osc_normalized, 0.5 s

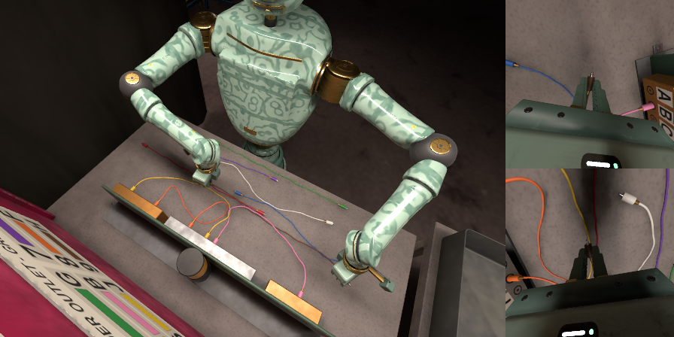R 406 -33 62, 2 -9 -100, -99 -11 -1, 12. L 467 529 82, 13 22 -97, 86 -51 0, 11. Base. Camera 692 297 842, -47 -23 -85, -50 86 4

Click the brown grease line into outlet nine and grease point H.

[0.129, -0.203, 0.198, 0.000, -0.005, 0.504, 0.99, 0.087, -0.710, 0.102, -0.007, 0.002, -0.354, 0.99, 0.000, 0.000, 0.000]
